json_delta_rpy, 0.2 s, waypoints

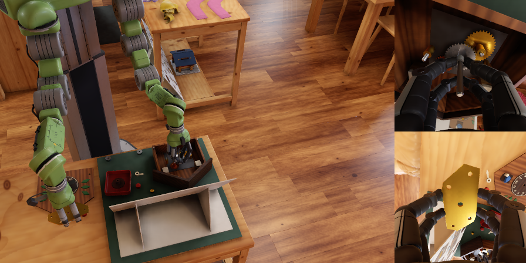R 568 -499 220, 0 0 -100, -97 25 0, 51, tips 19 -33 147, 18 34 146, -18 33 146, -18 -34 146. L 570 14 51, 19 -6 -98, 28 96 0, 8, tips 18 11 147, 18 -12 147, -18 -6 145, -18 5 145. Base. Camera 1287 -716 1277, -45 53 -72, 74 68 3

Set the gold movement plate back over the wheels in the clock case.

{"right": {"position": {"x": -0.1, "y": 0.1, "z": 0.9}, "rotation": {"roll": -0.1, "pitch": 0.0, "yaw": 0.0}, "grip": 0.29, "thumb": {"thumb_x": 0.0, "thumb_y": 15.3, "thumb_z": -3.2}, "index": {"index_x": 0.0, "index_y": -24.7, "index_z": -6.6}, "middle": {"middle_x": 0.0, "middle_y": -24.1, "middle_z": -6.5}, "ring": {"ring_x": 0.0, "ring_y": 24.2, "ring_z": -6.6}}, "left": {"position": {"x": 0.1, "y": 0.3, "z": -2.0}, "rotation": {"roll": 0.0, "pitch": -0.1, "yaw": 0.0}, "grip": 0.00, "thumb": {"thumb_x": 0.2, "thumb_y": -11.7, "thumb_z": -5.3}, "index": {"index_x": 0.0, "index_y": 17.9, "index_z": -8.0}, "middle": {"middle_x": 0.0, "middle_y": 12.0, "middle_z": -5.6}, "ring": {"ring_x": 0.0, "ring_y": -12.0, "ring_z": -5.6}}, "base": {"forward": 0.1, "left": 0.0, "turn_left": 0.0}}
